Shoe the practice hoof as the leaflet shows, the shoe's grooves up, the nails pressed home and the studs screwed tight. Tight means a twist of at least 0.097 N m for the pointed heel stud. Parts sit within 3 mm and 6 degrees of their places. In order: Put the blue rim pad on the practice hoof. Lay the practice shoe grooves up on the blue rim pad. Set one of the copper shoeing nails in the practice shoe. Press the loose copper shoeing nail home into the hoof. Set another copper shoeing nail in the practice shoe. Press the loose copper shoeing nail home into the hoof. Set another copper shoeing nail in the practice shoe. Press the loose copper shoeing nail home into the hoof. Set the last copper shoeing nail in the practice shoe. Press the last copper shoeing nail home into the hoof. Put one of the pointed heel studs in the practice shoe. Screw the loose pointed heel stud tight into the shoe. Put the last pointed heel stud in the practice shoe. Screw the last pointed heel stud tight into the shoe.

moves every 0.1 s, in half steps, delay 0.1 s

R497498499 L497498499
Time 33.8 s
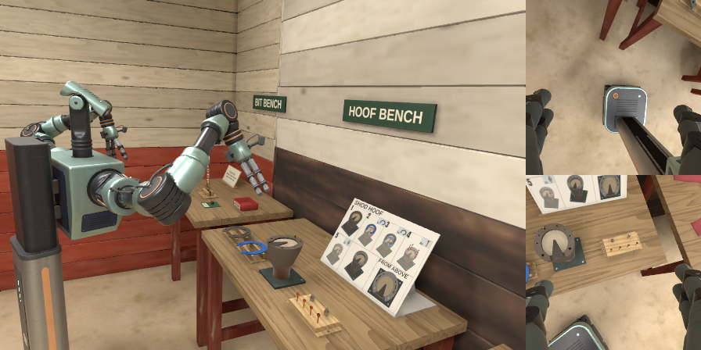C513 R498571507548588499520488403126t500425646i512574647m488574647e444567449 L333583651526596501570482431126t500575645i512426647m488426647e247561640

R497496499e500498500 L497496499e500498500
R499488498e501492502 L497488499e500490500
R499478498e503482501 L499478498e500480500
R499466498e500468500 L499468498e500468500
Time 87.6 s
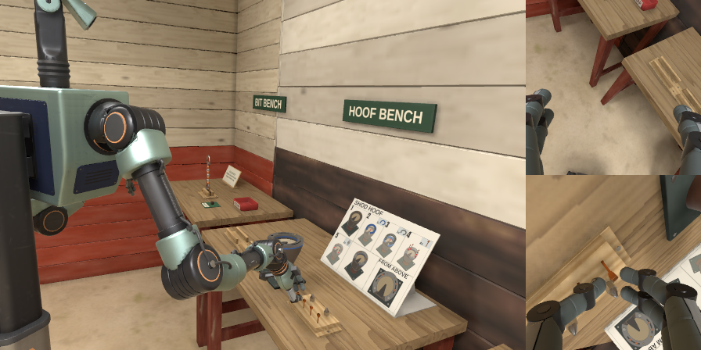C513 R535658505547577543503450587014t500483646i512515646m488515646e468594413 L384603597532574559595475480126t500575645i512426647m488426647e335605505

hold
Rt500504500i500497500m500497500
Rt500505500i500496500m500496500
Rt500505500i500496500m500496500
Rt500505500i500496500m500496500
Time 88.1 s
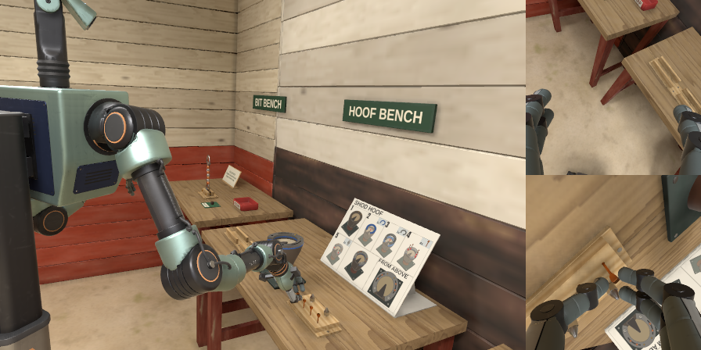C513 R535658505547577543503450587007t500488646i512512646m488512646e468594413 L384603597532574559595475480126t500575645i512426647m488426647e335605505

Rt500505500i500496500m500496500
Rt500505500i500495500m500495500
Rt500501500i500501500m500495500
Rt500502499i500498499m500500499
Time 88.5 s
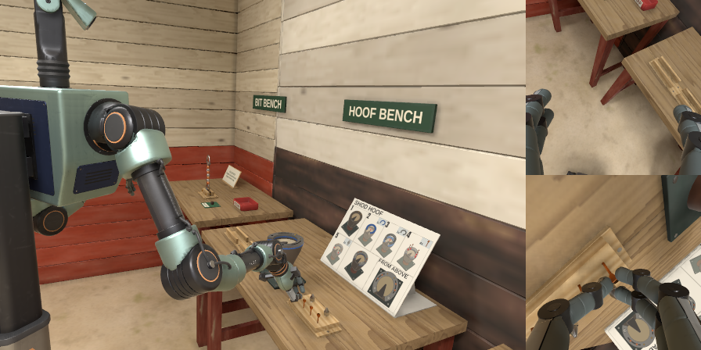C513 R535658505547577543503450587000t500491646i512510647m488508647e468594413 L384603597532574559595475480126t500575645i512426647m488426647e335605505

Rt500509496i500492497m500496498
Rt500517491i500486494m500491495
R497496499t500521488i500482491m500487493
R497480499t500518489i500481491
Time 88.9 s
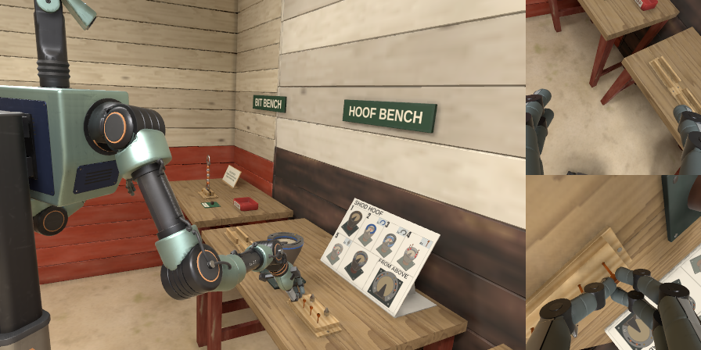C513 R535658505547577543503450587000t500495644i512510647m488503644e468594413 L384603597532574559595475480126t500575645i512426647m488426647e335605505

R497460499t500517491m500491496
R499430507t500516491
R496408518
R491400534500502500500
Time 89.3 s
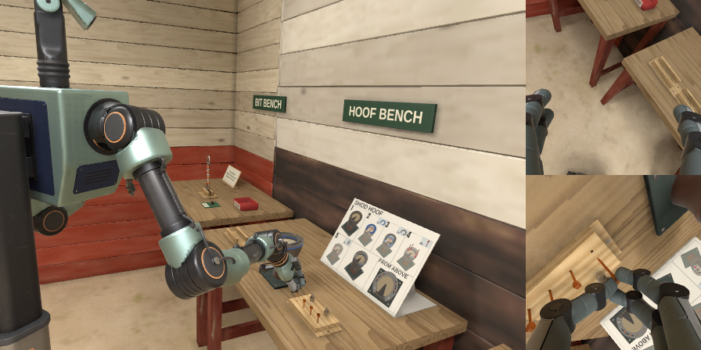C513 R535648506547577543503450587000t500496644i512510647m488501644e471591411 L384603597532574559595475480126t500575645i512426647m488426647e335605505

R488404548
R487410560
R484412566499502498500
R482418571
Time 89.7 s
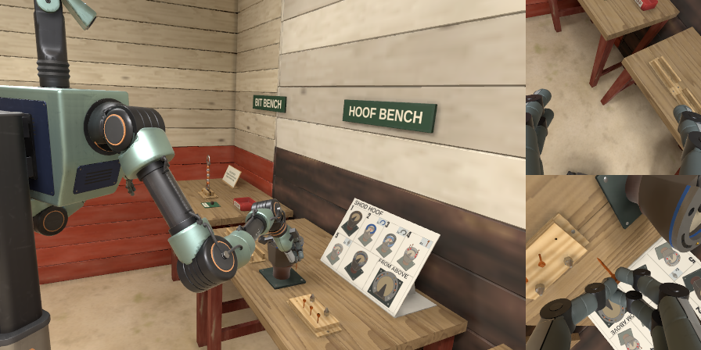C513 R533629516547577542504450587000t500496644i512510647m488501644e475591416 L384603597532574559595475480126t500575645i512426647m488426647e335605505

R481428577499502498500
R479450587499502498500
R477468599t500516492i500480491
R477488604499502498500
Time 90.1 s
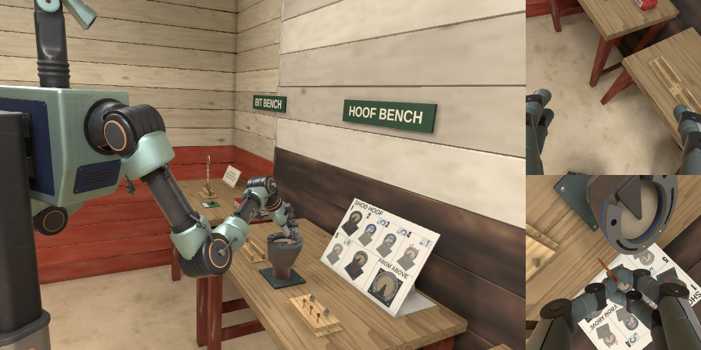C513 R529617533548577541505451587000t500496644i512510647m488501644e471596437 L384603597532574559595475480126t500575645i512426647m488426647e335605505

R476498607
R474506603501502497500
R476506602502502499500
R481504586500502500500i500479490m500491496
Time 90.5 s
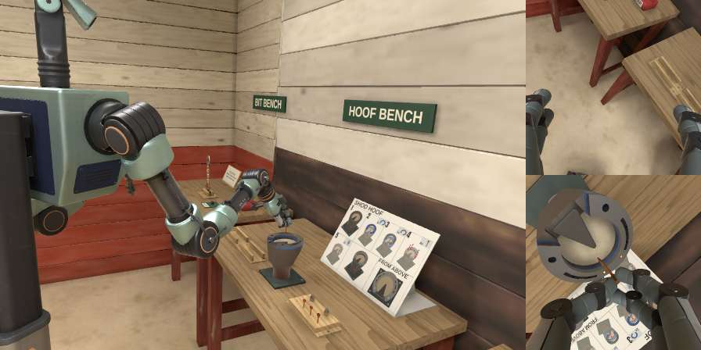C513 R525617555550577540505451587000t500495645i512510647m488501644e460596462 L384603597532574559595475480126t500575645i512426647m488426647e335605505

R485502561
R491500530
R496498509502500499500
hold
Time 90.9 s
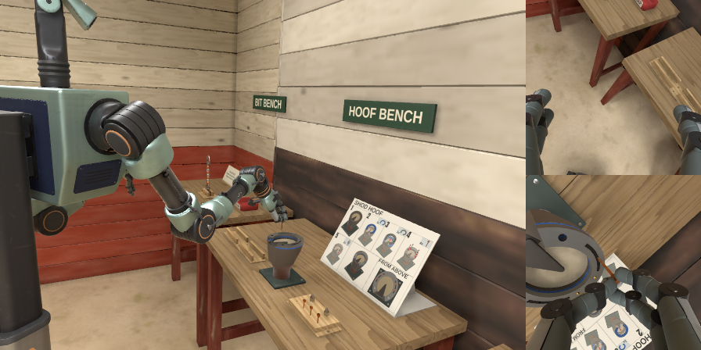C513 R522618567550577539506452587000t500495645i512510647m488501644e456592475 L384603597532574559595475480126t500575645i512426647m488426647e335605505

hold
hold
hold
hold
hold
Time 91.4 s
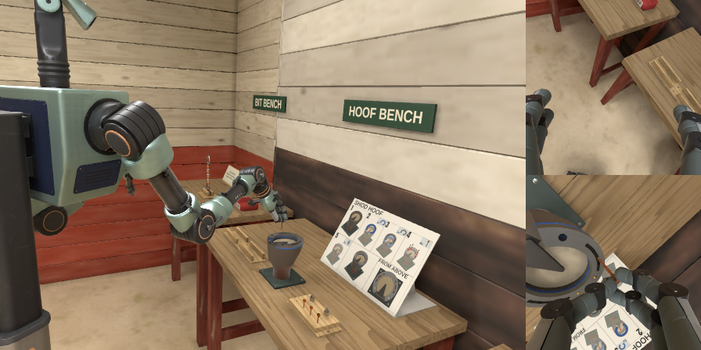C513 R522618567550577540506451587000t500495645i512510647m488501644e456592475 L384603597532574559595475480126t500575645i512426647m488426647e335605505

hold
R500504496503500501500
R499508494505500502500
R499510494505500502500
R498506496505500502500
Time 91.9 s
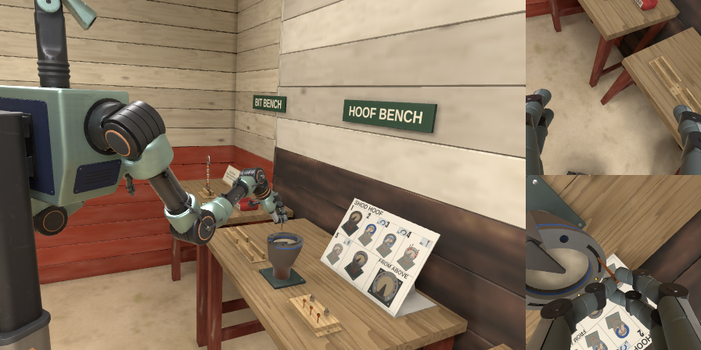C513 R522619566550577541506450586000t500495645i512510647m488501644e456593474 L384603597532574559595475480126t500575645i512426647m488426647e335605505

R499508498
R499506498
R499508498
R499508498
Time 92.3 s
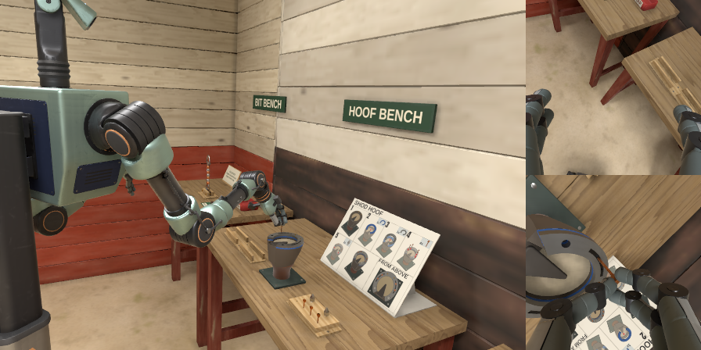C513 R522621566549576543507448585000t500495645i512510647m488501644e456593473 L384603597532574559595475480126t500575645i512426647m488426647e335605505

R499506498i500478489m500491495
hold
hold
hold
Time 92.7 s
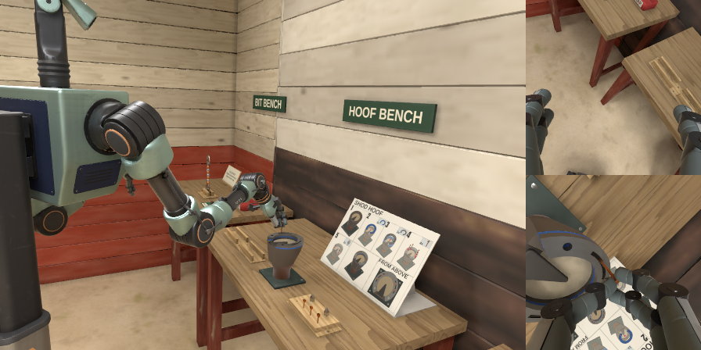C513 R522622566549576543507448585000t500495645i512509647m488501644e456594473 L384603597532574559595475480126t500575645i512426647m488426647e335605505

R499502498
R499506498
R498512496
R499512498
R499514498
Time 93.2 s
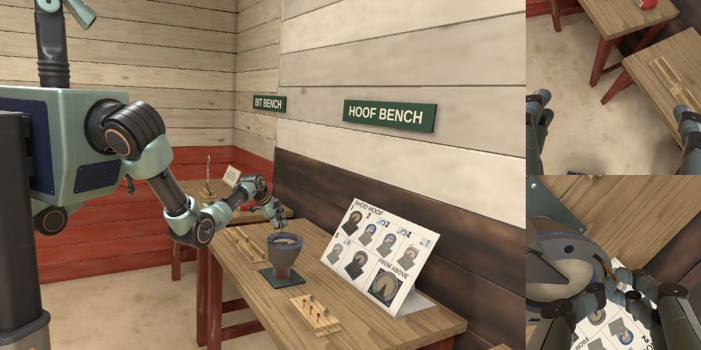C513 R522624566549576543507448585000t500495645i512509647m488501644e456594472 L384603597532574559595475480126t500575645i512426647m488426647e335605505

R499512498
R498512496
hold
hold
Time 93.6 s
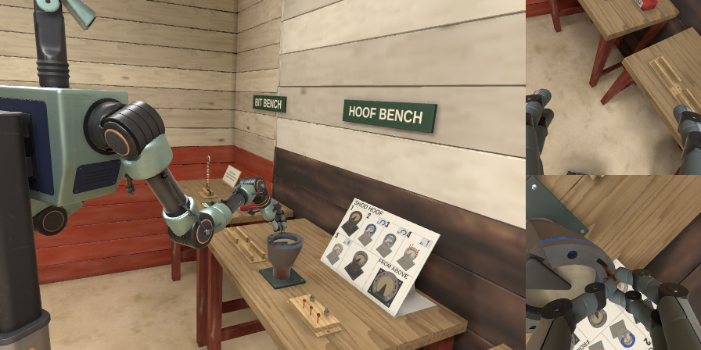C513 R522626566549576543507448585000t500495645i512510647m488501644e456594472 L384603597532574559595475480126t500575645i512426647m488426647e335605505

hold
R499500498t500512494i500483492m500493497
Rt500504498i500494498m500498499
R499498498t500499500i500501500m500501500
R499496498499500498500t500498500i500502500m500502500
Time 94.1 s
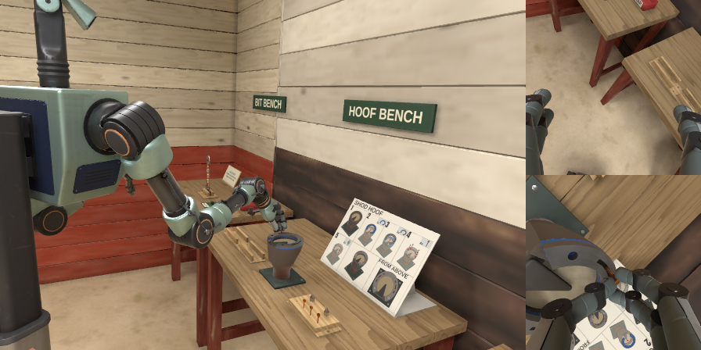C513 R522626566549576543507448585000t500494645i512511647m488501644e455594472 L384603597532574559595475480126t500575645i512426647m488426647e335605505

R499490498497496495500t500497500i500503500m500503500
R499484498492488490500t500496500i500503500m500504500
R499478498485480485500t500492500i500506499m500509501
R500478496480474479500t500493500i500504499m500510502
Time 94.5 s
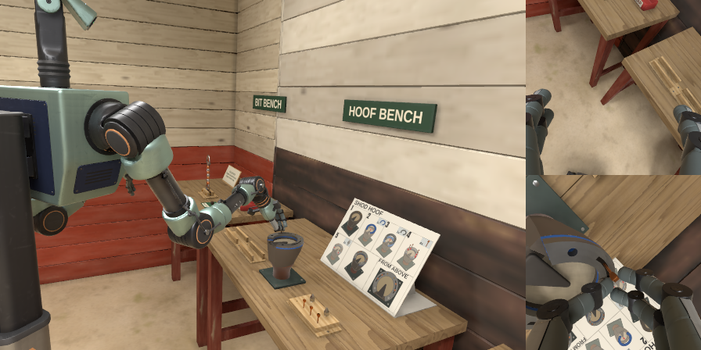C513 R522625566550575542502450587001t500491645i512514647m488504644e455594472 L384603597532574559595475480126t500575645i512426647m488426647e335605505

R502482492479470478500i500501500m500508502
R505490488479470478500i500499500m500505501
R510496485482476480500t500499500
R510502485487482484500
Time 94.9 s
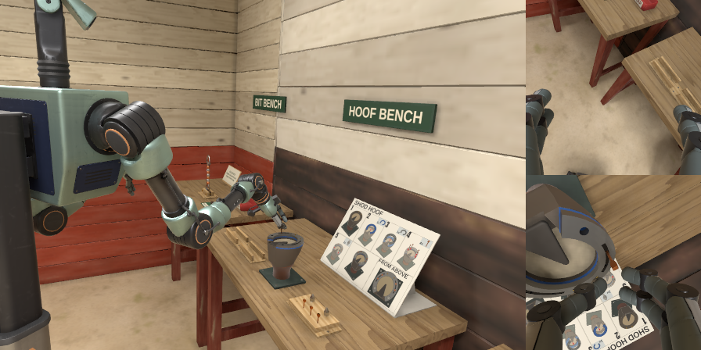C513 R523622565553574542478465591014t500484645i512516647m488514646e455594472 L384603597532574559595475480126t500575645i512426647m488426647e335605505

R505508488492490490500
R502512495
R499516498
R499522498i500499500
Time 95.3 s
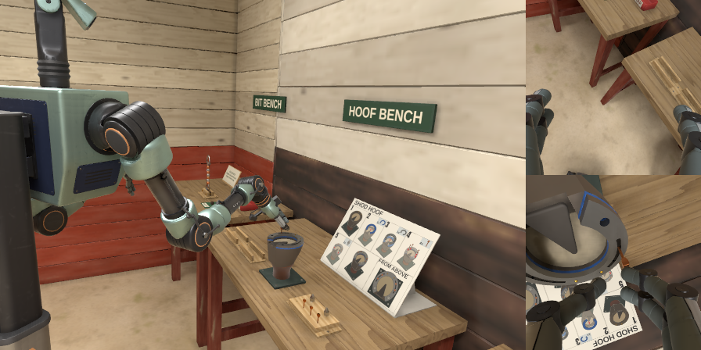C513 R525623563555572542467472590015t500484645i512516647m488515646e455595470 L384603597532574559595475480126t500575645i512426647m488426647e335605505

R498528496
R498532496
R499532498i500498501
R499530498
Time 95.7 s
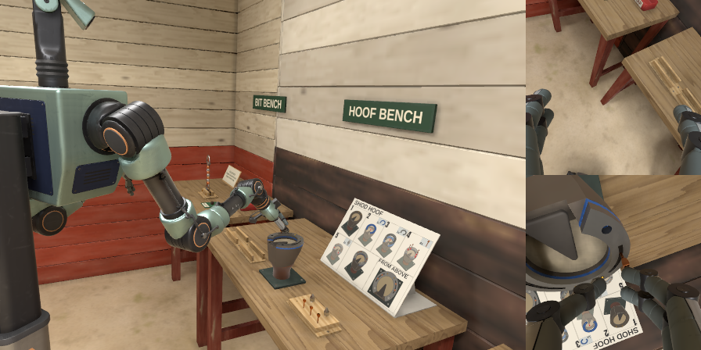C513 R525626563555571543467472590015t500484645i512516646m488515646e454596470 L384603597532574559595475480126t500575645i512426647m488426647e335605505

R498530496
R499534494496500502500
hold
hold
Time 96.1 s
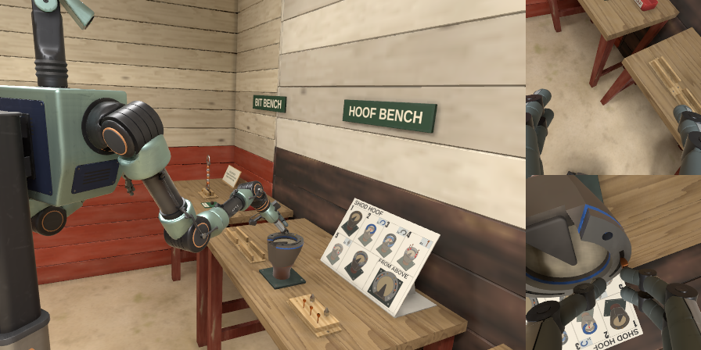C513 R525627564556570544467471590014t500484645i512516646m488515646e454596469 L383602597532574559595475480126t500575645i512426647m488426647e335604505

R500534496
hold
R499528494i500499502
R501496486
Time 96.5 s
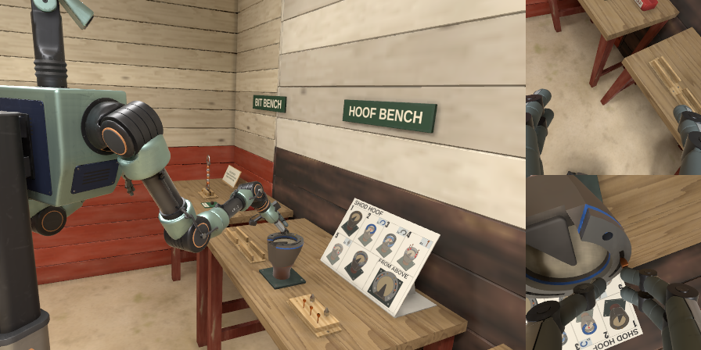C513 R525627564556570544467470589014t500484645i512515646m488515646e454596469 L383603597532574559595475480126t500575645i512426647m488426647e335605505

R503464473495502503500
R513456440500506504500
R517468406506510506500i500500499
R521486381508512507500
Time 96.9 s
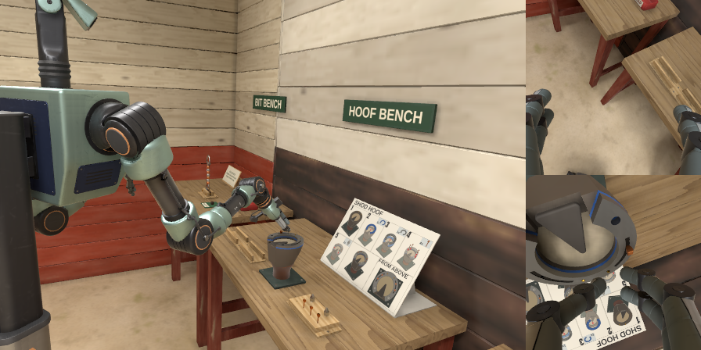C513 R526622556554573542470471591014t500484645i512515648m488515646e458598460 L384603598532575559595475480126t500575645i512426647m488426647e335605505

R522494378509514509500
R524506382509516509500
R524514389510516510500
R522530394510516510500
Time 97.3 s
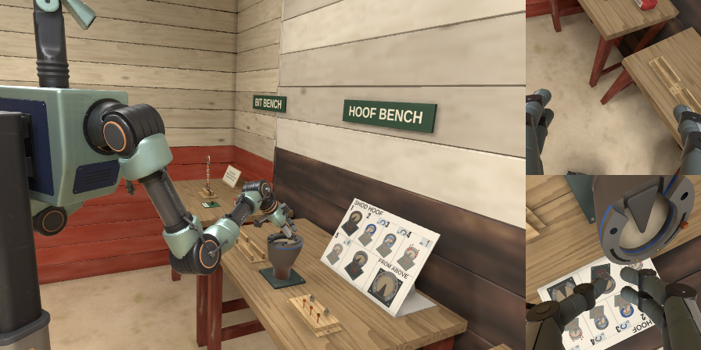C513 R530621534555573541479464591014t500484645i512515647m488515646e465599441 L384602597532574559595475480126t500575645i512426647m488426647e335605505

R520544395512516509500
R517560402512516509500
R516568409510516510500
R516576413510514510500
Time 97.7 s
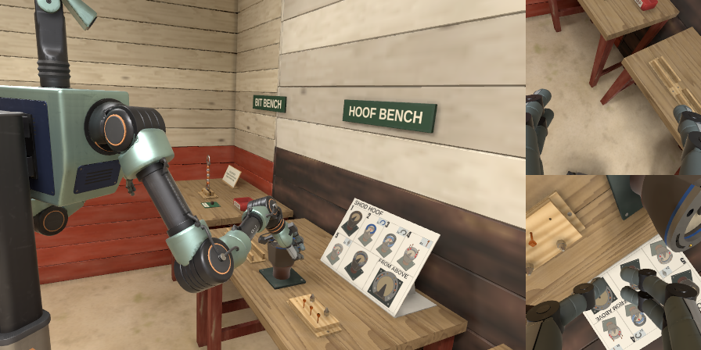C513 R536632511554574541494455589014t500484645i512516647m488515646e475589411 L384603597532574559595475480126t500575645i512426647m488426647e335605505

R516576421509512509500
R511572437506510506500
R505558463504506503500
R500534484
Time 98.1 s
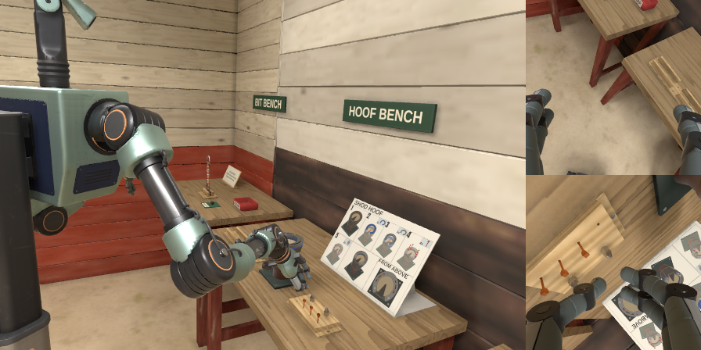C513 R539647497553574541504450586014t500484645i512516647m488515646e474586403 L384603597532574559595475480126t500575645i512426647m488426647e335605505

R497512495
R497498499500500500500
hold
hold
